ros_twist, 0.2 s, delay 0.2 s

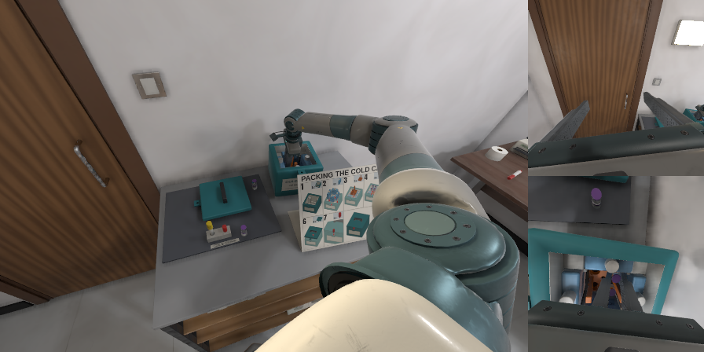R 630 -627 922, 17 -11 -98, 84 -51 20, 20. L 436 472 1554, 89 -36 -27, -32 -93 20, 128. Base. Head -40 44. Camera 117 -52 1570, 55 -46 -70, -64 -77 0

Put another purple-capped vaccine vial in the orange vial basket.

right_twist: {linear: {x: 0.002, y: 0.000, z: -0.014}, angular: {x: 0.00, y: 0.00, z: 0.00}}
right_gripper: {position: 0.016}
left_twist: {linear: {x: 0.000, y: 0.000, z: 0.000}, angular: {x: 0.00, y: 0.00, z: 0.00}}
left_gripper: {position: 0.128}
cmd_vel: {linear: {x: 0.000, y: 0.000}, angular: {z: 0.00}}
head: {pan: 0.00, tilt: 0.00}
